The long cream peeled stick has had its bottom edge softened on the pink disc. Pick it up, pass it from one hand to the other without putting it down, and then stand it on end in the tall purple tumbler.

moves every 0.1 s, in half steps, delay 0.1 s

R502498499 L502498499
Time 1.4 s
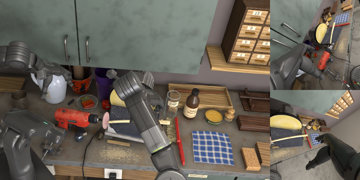C542 R521686430500600500573500568096t515488623i521606624m504606625r487607622l472604602e538676353 L439685453500600500427500432096t515512623i521394624m504394625r487393622l472396602e346661443

hold
Ri501500500r500489501l500498501
Ri502500500m501500500r500458494l502476507
Ri502500500m502500500r502437467l506446496
Rm502500500r503449447l507439468
Rr502477457l505461455
Rl501489465
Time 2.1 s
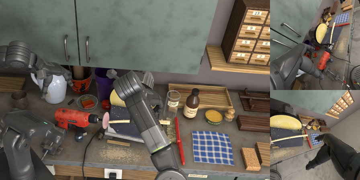C542 R521686430500600500573500568096t515488623i523606624m506606625r490540580l478541586e538676353 L439685453500600500427500432096t515512623i521394624m504394625r487393622l472396602e346661443

Rr500500496l500500486
Rr500500498l501500497
Rr500500498l501500498 Lt507496501i500497499m500499500
Rr500500498 Lt537474501i501491496m500491499r500496499
Rr500500498 Lt558443487i503475486m500478495r499487495l497496497
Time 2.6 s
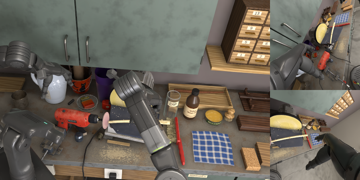C542 R521686430500600500573500568096t515488623i523606624m506606625r490539569l479538563e538676353 L439685453500600500427500432096t516511623i521394624m504394625r487393622l472396602e346661443

Rr500500498l500500498 Lt550418467i505470479m500461483r497472485l494491493
Lt510412453i505472478m500465479r496469480l490484486
Lt485439464i503484485r496479484l491484485
Rr500501499l500501499 Li501495495m501491491l494492492
Lt489491496i500503502m501497498l498497497
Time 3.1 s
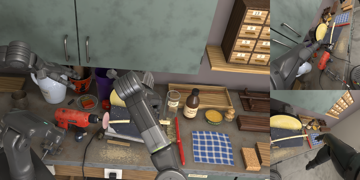C542 R521686430500600500573500568096t515488623i523606624m506606625r490539567l479538560e538676353 L439685453500600500427500432035t566404578i527358600m504349604r483358601l462381591e346661443

Li498520513m500510508r500504504l499500499
Lt501502502i497542512m500537518r502523513l501509505
Lt504504503i497551502m500557511r503546512l504528509
Lt504504502i498538493m500552498r503549503l506543503
Lt503503501m500531492r502537494l505536495
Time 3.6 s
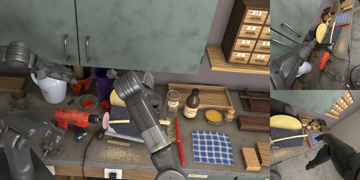C542 R521686430500600500573500568096t515488623i523606624m506606625r490540566l479539559e538676353 L439685453500600500427500432000t562402579i523409611m505395619r485394614l464402600e346661443

Lt502502500i500506496
Lm500504498l501506497
Ri501498501 Lr500504498l501503498
R501504502500498500500t500506501i500491501m500494500 L503500497501504502500r500502498
R502510509500494500500t500511501i500486501m500488500e502502499 L505502496503508503500
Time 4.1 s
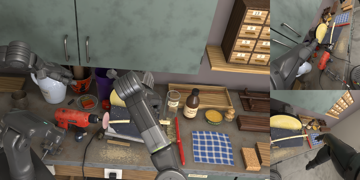C542 R521686430500600500573500568096t515488623i524604625m506606625r490540566l479539559e538677353 L439685453500600500427500432000t565404579i523420605m505416611r486421607l469430592e346661444

R501520520500488500500t500511501i500488500m500488500e500498497 L506504495503514507500
R501526527500484500500t500512500i500490500m500488500e503504500 L508506494505520509500
R502534534500480497500t500513500i500489500m500488500e505514509 L511508491507526512500
R501542540500476497500t500512500i500489500m500488500 L512510493508530514500
R501544543500474497500t500513500i500489500m500488500 L511510494508530514500
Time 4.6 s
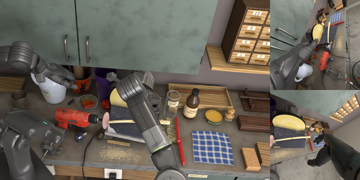C542 R521693437501600499563500578063t515507624i523584626m506587625r490540566l479539559e539679354 L440687452493600505416497445000t565404579i523420605m505416611r486421606l469431592e349660446

R501544543500474500500t500510500i500495500m500490500 L512510496507530512500
R501544543502474499500t500503500i500495500m500495500 L510512497507530512500
R503546542502474499500t500502500m500497500 L510512497508532514500
R503546542500474497500t500502500m500498500 L509512498508532514500
R503548542500474497500t501513498i500493499m500493498r500500498l500500498 L510510500508532514500
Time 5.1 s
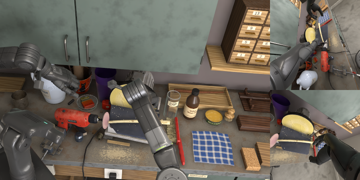C542 R522705448503600499543499590043t515517624i523574626m506575625r490540566l479539559e540688360 L442690452483597516405489470000t565404579i523420605m505416611r486421606l469431592e353660450

R503548542502472499500t500501500i500499500m500499500r500500499l501500500 L510510500507530512500
R505550542500472500500t500499500i500502500m500501500r500500501l500500501 L510512500507530512500
R507554543500472500500i500504500r500500501 L510512500508532514500
R506558546502472499500 L510512500508532514500
R508562545502472499500 L508512501507528512500
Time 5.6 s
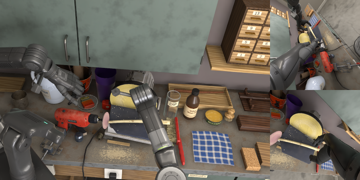C542 R523719460504600500519500598039t515520624i523574625m506574625r490540566l478539560e540697366 L444693453478593528402478496000t565404579i523420605m505416611r486421606l469431592e358660453

R508560542500476500500 L507510499508524509500
R508552535501482502500 L506506498506520508500
R506538526501488502500 L503504497504514505500
R503520513502492499500 L502502496503508503500
R501506504
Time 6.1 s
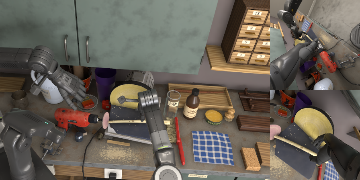C542 R525732470504600500502500600039t515520624i523574625m506574625r490540566l478539560e539705372 L446696454478590537405471512000t565404579i523420605m505416611r486421606l469431592e360659455

hold
hold
hold
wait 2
R501496494 L499496496
R499494493 L501494494
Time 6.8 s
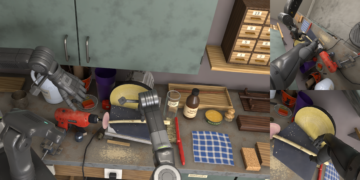C542 R525733471504600501501499600039t515520624i523574625m506574625r490540566l478539560e539705372 L446696454477590537405471513000t565404579i523420605m505416611r486421606l469431592e360659455

hold
L501498494
hold
hold
R503514497498498501500t500503500i500497500m500497500
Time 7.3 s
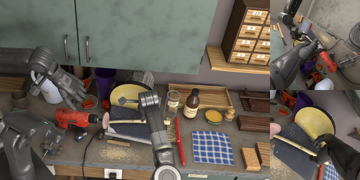C542 R524732470504600501501499600039t515520624i523574625m506574625r490540566l478539560e539705372 L446696454477590537405471513000t565404579i523420605m505416611r486421606l469431592e360659455

R505530496t500505500i500496500m500496500
R505542496i500496500m500496500
R503540497500498500500i500499500m500499500
R503530497t501513497i500494499m500494498r500500498l501500498
R502520496t500502500i500499500m500499500r500500499l501500500
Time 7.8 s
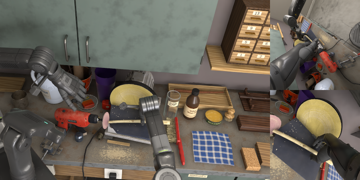C542 R525741470504600500499500600030t515525624i523570625m506570625r490540566l478539560e540709371 L446696454477590537405471513000t565404579i523420605m505416611r486421606l469431592e360659455

R500508497t501510498i499494499m500494499r500500498l501500498
R500502497t499494502i500501501m500502502r500500501l500500501
Ri501502501m500502501
hold
Rt499495501i501504501
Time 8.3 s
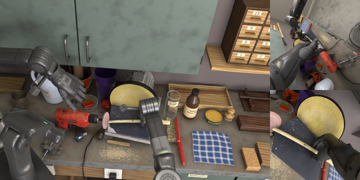C542 R525742470504600500499500600024t515528624i524567625m506569625r490540566l479539559e540711371 L446695454477590538405471513000t565404579i523420605m505416611r486421606l469431592e360659455

R500502497t500504500i500496500m500495500
R500500497
R500498497i500495500m500495500
Rt500504500i500495500m500495500
Rt500504500i500495500m500495500
Ri500495500m500495500
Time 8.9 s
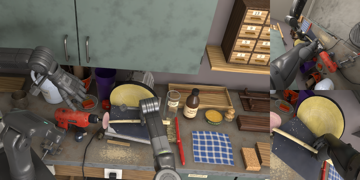C542 R525742470504600500499500600014t515533624i524562626m506562626r490540566l479539560e540710371 L446696454477590537405471513000t565404579i523420605m505416611r486421606l469431592e360659455

Rt500499500m500500499
Rt500505498i499498499m500497498
Rt501512496i499496498m500495497r500500497l500500497
Rt501516495i499495498m500493498l501500497
Ri499494498r500500497
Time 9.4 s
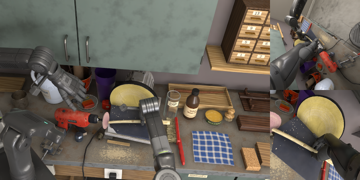C542 R525742470504600500499500600011t515534624i524560625m506560625r490540564l478539558e540710371 L446695454477590537405471513000t565404579i523420605m505416611r486421606l469431592e360659455

Rr500500497l501501498
Rt501513496m499493497l501500498
Rr500500497l500500498
R502494496r500500497l500500498 L502498496501504502500
R502488496 L506500495503508503500
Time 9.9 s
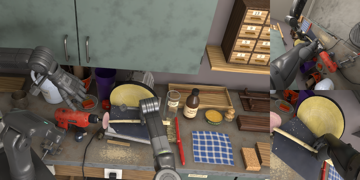C542 R525742470504600500499500600010t515534624i524560625m506560625r490540560l479540555e540710371 L446695454477590538405471513000t565404579i523420605m505416611r486421606l469431592e360659455

R505484496r500501497l500501498 L509502495504514505500
R505482496 L509506495505518506500
R506474495502500499500 L509508495508524509500
R505464491503500497500r500501499l500501499 L512512496509530511500
R505452481507502497500 L512512496510534512500
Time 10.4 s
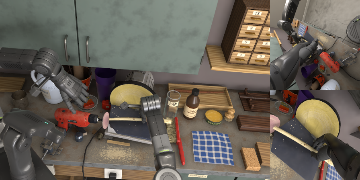C542 R527737470505600501500499600010t515534624i524560625m506560625r490541557l478541552e540708370 L449698454479586547412463529000t565404579i523420605m505416611r486421606l469431592e364658456

R503440472512504496500 L512514496510534512500
R498430468516504495500r499501499l500500499 L510512497510534510500
R492426468518502493500 L512512498510534510500
R481424474518502491500 L510514500510532510500
R471424480518502491500 L510514500510532510500
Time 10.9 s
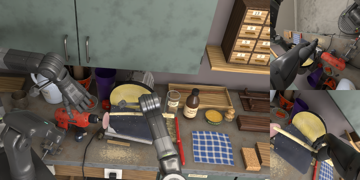C542 R526720463511598514502486599010t515534624i524560625m506560625r490542556l478542551e544701362 L452701455487579559428451549000t565404579i523420605m505416611r486421606l469431592e369658459

R459428484518502491500 L508514501510532510500
R455430485517502489500 L507514502510534510500
R449434487518502488500 L507514502512534511500
R442436488518500488500 L508514504513534510500
R437440489518500488500 L508512507513532510500
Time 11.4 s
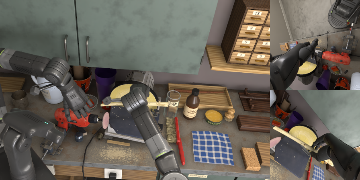C542 R514702461521593530501470595010t515534624i524560625m506560625r490542556l478542551e542692360 L455705456500572569450440562000t565404579i523420605m505416611r486421606l469431592e373659461

R436444490520498487500 L509510508513532510500
R431448491519498485500 L508506514515532509500
R431454491519498485500 L509504518515530509500
R433462490517496483500 L510500522515528509500
R443472490513496484500 L512496521513524507500e510510512
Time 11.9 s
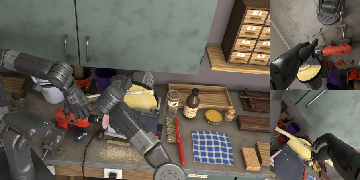C542 R499691460531585544495456589010t515534624i524560625m506560625r490542556l478542551e538685362 L457707460513565575471430565000t565404579i523420605m505416611r486421606l469431592e375660463

R457480491510498487500 L511496517511518504500e506510511
R471484493507498492500 L507496512507512502500
R485490494505500496500 L504496505504506502500
hold
hold
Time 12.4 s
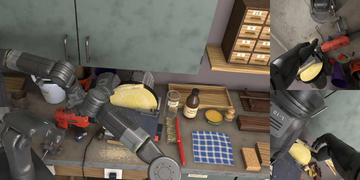C542 R490686459537578550490450586010t515534624i524560625m506560625r490542556l478542551e534680364 L460706464520560578481425563000t565404579i523420605m505416611r486421606l469431592e377661465

hold
hold
hold
L502494512508500501500i500508496m500508496r501508496l501506496
L506492526515498503500i500513493m500514492r501514492l501511493
L509494539515498503500i500512492m500514492r501513492l501510493
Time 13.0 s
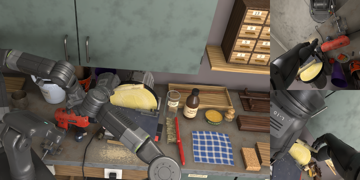C542 R490687459537579550490450586010t515534624i524560625m506560625r490542556l478542551e534681364 L460706465520558579481423562000t565404579i523422604m505418610r487423605l469433591e377661465

L508498545511498501500i499511491m500513491r501512491l501509492
L507500543i499509491m500511490r500510490l501507492
L505500532i500509490m500509489r500509490l501506491
Rt500513496m500493497r500501500 L504498515i500507490m501508489r500507489l500505491
Li500506490m501507489r500506489l500504491
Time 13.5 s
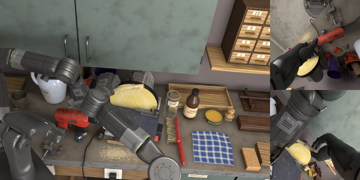C542 R491687459537579550490450586010t515534624i524560625m506560625r490542556l478542551e534681365 L461706477518552583481419555000t565404579i522442587m505440592r488445588l471448576e378662466

R501498494 Li500506489m500507488r500506489l500504491
Li500506489m500507488r500506488l500504491
Li500505489m500506487r500505488l500504491
Li500500501m500500499r500500499l500500499
Lt498499500i500499500m500499500r500499500l500500501
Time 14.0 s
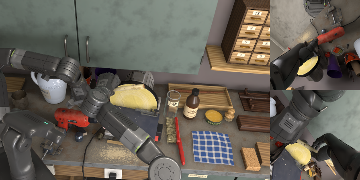C542 R491687459537579550490450586010t515534624i524560625m506560625r490543556l478542551e534681364 L462705477518552583481419555000t565404579i522451570m505451573r488454569l471455561e378662466

Lt497498500i500500499m500500499r500500499l500499500
L500498497t495498500i500500499m500500498r500500499l500500499
Lt495498500i500500498m500500498r500500498
Li500500498m500500498
Lt496498499m500500497r500500498l500500499
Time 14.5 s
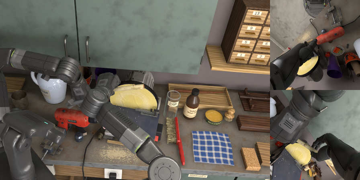C542 R491687459537579550490450586010t515534624i524560625m506560625r490543556l478542551e534681364 L462706477518552583481419555000t559402579i522450571m505450573r488452569l471454562e378662466

Li500500497m500500497r500500498
Lt497499499m500500497r500500498
Li500500497m500500497r500500498l500500499
Lt499500500m500500497r500500498
Lt499500500i500500498m500500497r500500498l500500499
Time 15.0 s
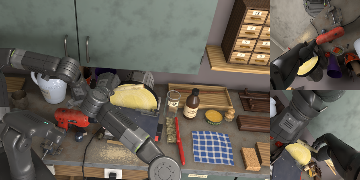C542 R491687459537579550490450586010t515534624i524560625m506560625r490543556l478542551e534681364 L462706477518552583481419555000t555400578i522450567m505450569r488452566l471454561e378662466

Li500500498m500500497r500500498l500500499
Li500500498r500500498
Li500500498m500500497r500500498l500500499
Li501500498r500500498
Rt500506498i499497499m500496498 Li501500498r500500498l500500499
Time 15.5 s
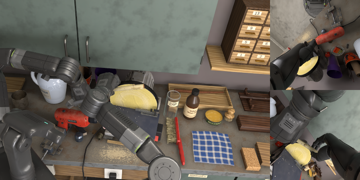C542 R491687459537579550490450586010t515534624i524560625m506560625r490543556l478542551e534681364 L462706477518552583481419555000t554400578i522450563m505450564r488452563l471454560e378662466

R502496496t501500500i500499500m500499500 L502496496i500500498m500500497r500500498
Rt500499500i500501500m500501500 Li500500498r500500498l500500499
Rt500499500i500502500m500502500 Li500500498
R497490493t500499500i500503500m500503500 Li500500498m500499497r500500498
R492478483t500498500i500503500m500503500 Li500500498l500500499
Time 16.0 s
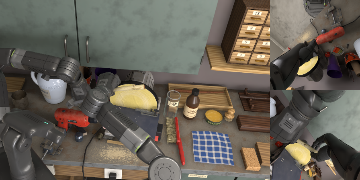C542 R491686459537579550490450586015t515531624i524561625m506561625r490543556l478542551e534680364 L462705477518552583481419555000t554400578i523451561m505451562r488453561l471454559e378662466

R484464474t500491500i500508500m500509500r500500503l500499503 L496498498500502500500i500499498m500499497r500500498
R478456469t500487500i500513500m500513500r500499504 L489500499499508496500i500499498m500499497
R474456467504500502500t500485500i500514500m500514500r500497505l501498506 L475502504500516490500i500499498r500500498l500500499
R472464471505502503500i500510500r500498505l501500504 L460506514499524486500i500499498m500499497
R473470476505504503500t500495500m500505500r500500504 L447512527503528482500i500499498m500499497r500499498
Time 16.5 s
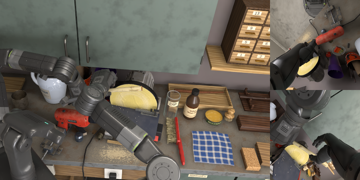C542 R486677453536578551491448585044t515517625i524576625m506576625r490541561l478540556e532674362 L459706478527551581482420557000t554400578i523452560m505452560r488454559l471455558e369669469

R471472480505504503500r500501503l500500502 L436520541509526480500i500499498r500499498
R475476484507504505500r500500502 L431526555519518482500i500499498m500499497l500500499
R480478491507504505500r500500502 L432526565527506486500i500499498r500499498
R488484494505504506500l501500501 L442520568532498492500i500499498m500499497
R492486496505504506500r500500501 L449512567534490498500i500499498m500499497r500499498
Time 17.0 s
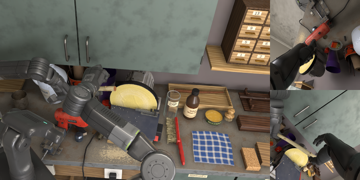C542 R479671450535577554496444583050t515514624i524579625m506579625r490541565l478540558e528670362 L443711491547534582478415547000t554400578i523453558m505454557r488454557l471455557e347699472

R495490497504504505500 L456506561534486501500i501499498l500500499
R495490497503502503500l500499501 L461502554535484505500i501499498m500499497
R494490499503502503500 L465498549533482506500i500499498r499499498
R494492499 L468494546533482509500i500499498m500499497
R496492498501502502500 L471490544532482511500
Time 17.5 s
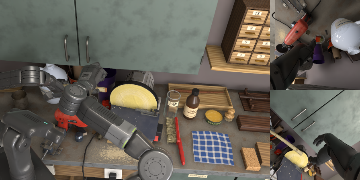C542 R477669450534576555500442581050t515514624i524579625m506579625r490541566l479539560e527669363 L433712505538511592477405521000t554400578i523453557m505455555r488455556l471455557e343711471

R496492498501502502500 L475488539532482511500r500499498
R496492498501502502500 L476486534533482509500
R496494498501502502500 L479484532533482509500r500499498
R497494497 L479482532532484511500r500499498l500500499
R497494497501500502500 L479478535532484511500
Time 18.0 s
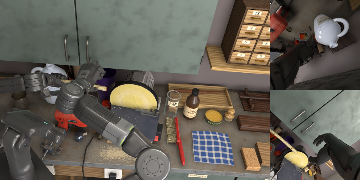C542 R476668450534576555502441581050t515514624i524579625m506579625r490541566l479539560e525667364 L425708517522483596486402486000t555400578i523454556m505455554r487456555l471455556e343714471

R497494497501500502500 L479476538532484511500r500499498
R497494497 L481474541532482511500r500499498
R497494497501502502500 L484472547530482512500
R499496496 L485470551530484512500r500499498
R499496496 L486470553530484512500r500499498
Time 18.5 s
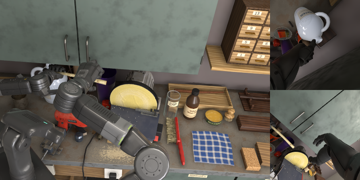C542 R475666450533576556503440580050t515514624i524579625m506579625r490541566l479539560e524667364 L419701528511459591499409459000t554400578i523454556m505455554r488456553l471456556e344712472

L488472556531486513500
L493474555530488512500r500499498
L495476551527488511500r500499498e514488512
L499480540522490511500
L498486530516494507500r500499498
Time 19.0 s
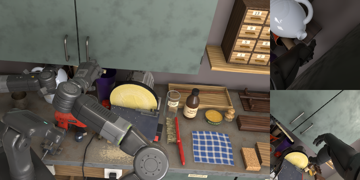C542 R474666449533576555503440580050t515514624i524579625m506579625r490541566l479539560e524666364 L416694542506438578515423438000t554400578i523454556m505455553r488457551l471456556e347708474

L498488517511498504500
R500498497 Lr500499498
hold
Lr500499498
hold
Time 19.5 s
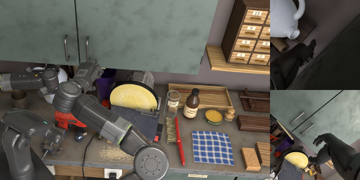C542 R474666450533576555504440580050t515514624i524579625m506579625r490541566l479539560e524666364 L416692545507433574518428433000t554400578i523454556m505455553r488458549l471456556e348708474

L503498497
L510496500504502505500r499499498
L518494501509504508500
L529494505516508513500
L539496507521512516500r500499498
L546498512523512520500
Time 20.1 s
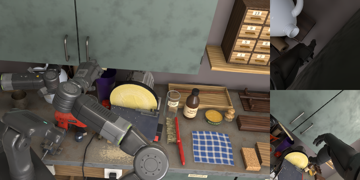C542 R474666450533576555503440580050t515514624i524579625m506579625r490541566l479539560e524666364 L420692546513429570520433429000t554400578i523454556m505455553r487458548l471456556e349706475

L550500514523514522500
L551492513523516525500
L553486509521520526500l500500499
L552478504521520526500
L552478501519520526500
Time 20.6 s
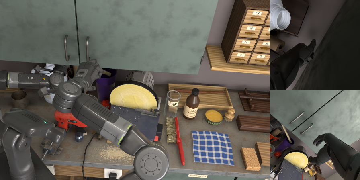C542 R474666450533576555504440580050t515514624i524579625m506579625r490541566l479539560e524666364 L433690549536422551520453414000t554400578i523454556m505455553r487458547l471456556e354702477

L554484497517518527500
L559492494517518530500
L559502491515516531500
L561508487515516531500
L560514482515514529500
